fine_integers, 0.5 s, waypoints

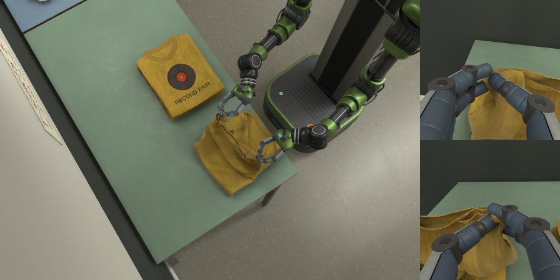R 674 -20 996, 96 13 -24, 14 -99 0, 0, tips 0 2 144, 12 6 149, -12 17 145. L 668 208 997, 97 -4 -24, -4 -100 0, 0, tips 0 6 146, 12 -6 148, -12 -7 147. Base. Camera 1084 471 2715, -17 -24 -96, -80 60 -1
67359,-2041,99614,-24058,-1654,-18818,0,0,153,14361,1152,577,14860,-1151,1728,14474,66754,20825,99720,24542,-465,19216,0,0,646,14575,1151,-601,14791,-1152,-712,14740,0,0,0

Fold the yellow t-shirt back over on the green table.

67165,-1911,99540,-24058,-1656,-18818,0,0,843,14018,1151,-830,14227,-1151,1645,14455,66730,20826,99711,24543,-468,19212,0,0,-575,13974,1152,490,14286,-1152,362,14259,-8,0,1
